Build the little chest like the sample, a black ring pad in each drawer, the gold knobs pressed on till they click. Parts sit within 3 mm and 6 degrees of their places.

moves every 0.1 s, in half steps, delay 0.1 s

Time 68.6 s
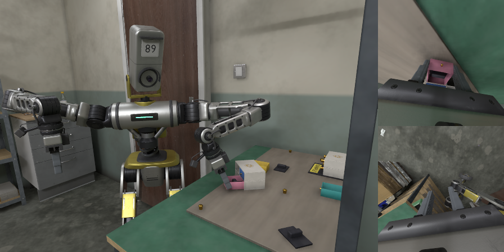C513 R385577425500600500448500586036e327521469 L532607449541591502493500600055e571540482

L524502501
L526500501
L526500501
L522500501
L516500501
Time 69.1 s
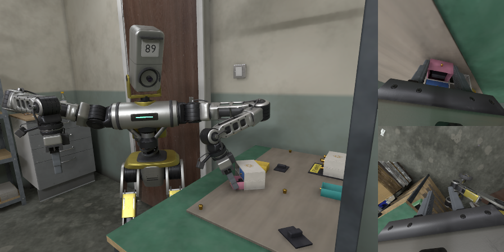C513 R385577425500600500448500586036e327521469 L539608450542591503492500600055e573541488

hold
L502500500
hold
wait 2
L500500500500500500513
hold
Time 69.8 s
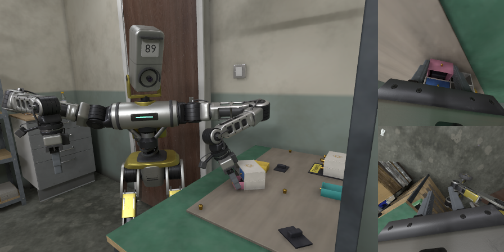C513 R385577425500600500448500586036e327521469 L540608450542591503492500600056e574542490

hold
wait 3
L488500500
L474500499e489490470
L468498497
L472498497
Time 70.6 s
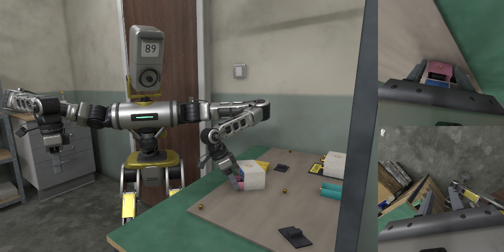C513 R385577425500600500448500586036e328521469 L538608450542591503492500600068e573541487

L482500499
hold
hold
L500500500500500500460
L500500500500500500460
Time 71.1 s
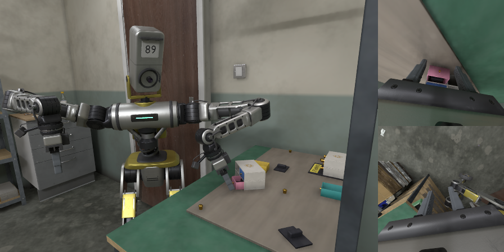C513 R385577425500600500448500586036e328522469 L534608449542591503492500600068e571540483

L500500500500500500462
hold
L502500500
L508500500
L518500501
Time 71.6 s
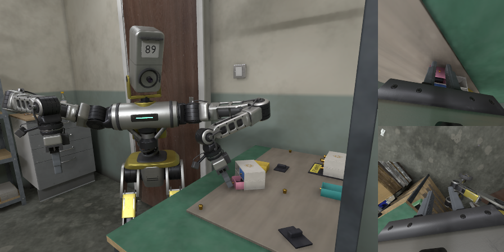C513 R385577425500600500448500586036e328522469 L534608449542591503492500600022e571540483

L526500501
L532500503
L532500503
L528500503
L520500501
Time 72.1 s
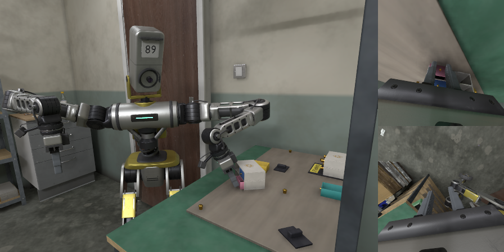C513 R385577425500600500448500586036e328522469 L541608450542591503492500600022e574541491

L512500500
L506500500
hold
hold
hold
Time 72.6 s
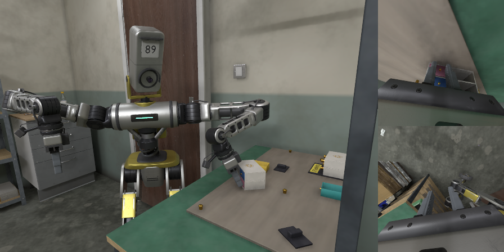C513 R385577425500600500448500586036e328522469 L544608450542591503492500600022e574542494

L488496500
L476486499
L474460497
L478432497
L488416500e496468498
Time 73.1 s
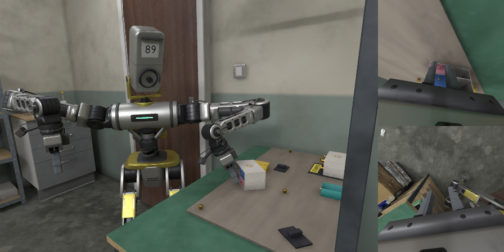C513 R385577425500600500448500586036e328522469 L539602450542591503492501600022e574541491

L496416500e498470504
L500436500
L500460500
L500482500
hold
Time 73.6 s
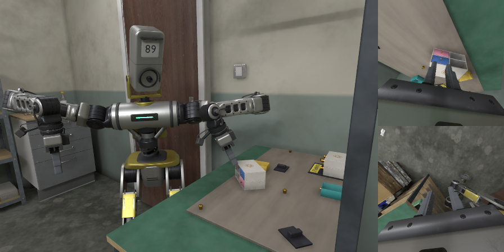C513 R385577425500600500448500586036e328521469 L538585450542591503492501600022e573535491

L502500500
hold
L500500500 B500500499
B500500490
B500500473
B500500456
R498500502 L498500498 B500500444
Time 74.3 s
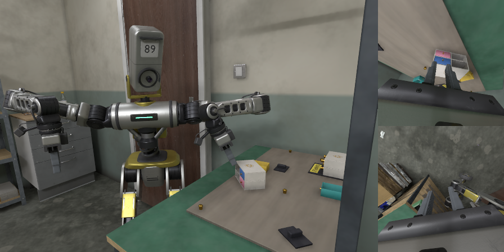C513 R382577427500600500451500587036e326521473 L536585446542591501496500600022e572535487

R498500502 B500500438
B500500440
B500500450
B500500466
B500500484
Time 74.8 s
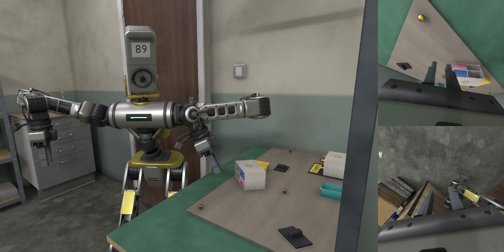C513 R364577442500600500471500596036e319522499 L519585429542591493517500599022e563535460

R502500498 L502500502
hold
hold
hold
L510502490500498502517
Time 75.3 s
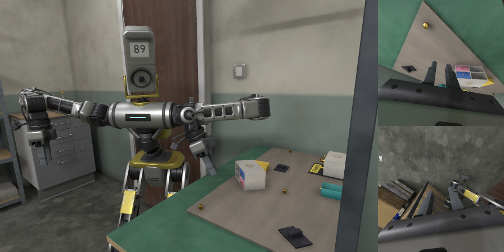C513 R362577444500600500473500596036e319521502 L517585427541591492519500598022e561535457

L523504479500496506500
L541506459498492510500
L556506442498488512500
L568506432497486516500
L572506426497484518500
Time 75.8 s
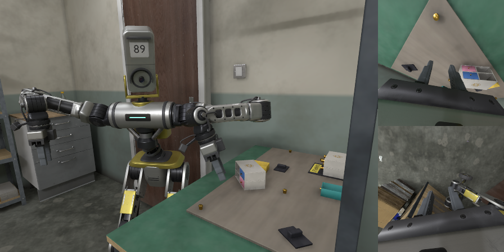C513 R362577444500600500473500596036e319521502 L525586419536593493514502599039e565538463

L574506426497484518500
L575506424497484516500
L575508424497482516500
L575510424497482518500
L573514424499482518500
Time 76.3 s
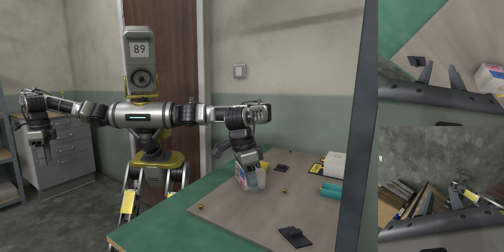C513 R362577444500600500473500596036e319521502 L545588399521598496497504600039e566540465

L570520426499482518500e477484457
L564530430501482518500
L556534440499482518500
L535536459500486514500
L517530479500490508500
